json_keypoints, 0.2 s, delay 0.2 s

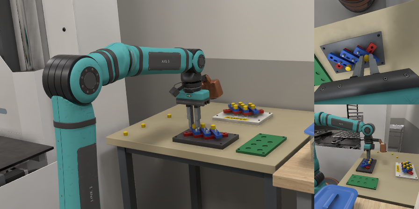R 631 128 55, 0 0 -100, -21 98 0, 15. Camera -495 -1001 549, 63 74 -25, 74 -66 -8
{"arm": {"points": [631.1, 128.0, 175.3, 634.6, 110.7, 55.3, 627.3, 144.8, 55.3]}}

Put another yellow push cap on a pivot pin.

{"arm": {"points": [631.6, 127.6, 175.0, 636.7, 102.9, 55.1, 626.3, 151.7, 55.0]}}
